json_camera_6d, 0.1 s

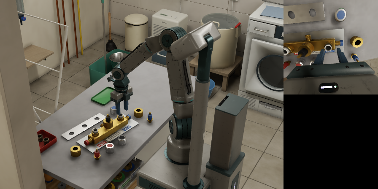R -98 77 2227, 1 84 55, 68 -40 61, 42. Base. Camera 1387, 0 -84 -55
{"arm": {"position": [-0.098, 0.077, 2.227], "rotation": [-0.729, -0.370, 0.575, 0.684, -0.403, 0.608], "gripper": 0.042}, "base": [0.000, 0.000, 0.000]}

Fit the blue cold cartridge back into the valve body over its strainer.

{"arm": {"position": [-0.060, 0.066, 2.230], "rotation": [-0.729, -0.369, 0.576, 0.684, -0.402, 0.609], "gripper": 0.042}, "base": [0.000, 0.000, 0.000]}
